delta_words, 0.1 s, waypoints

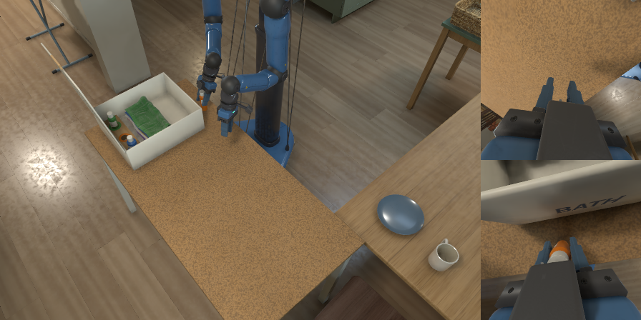R -221 1347 1363, -32 91 -26, -63 0 78, 36. L -86 1239 1068, -11 97 -24, 42 26 87, 30. Base. Camera 1408, -2 81 59, 100 2 0

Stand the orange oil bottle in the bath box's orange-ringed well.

R right 0 tipaway 0 close 4 L right 0 B500501500
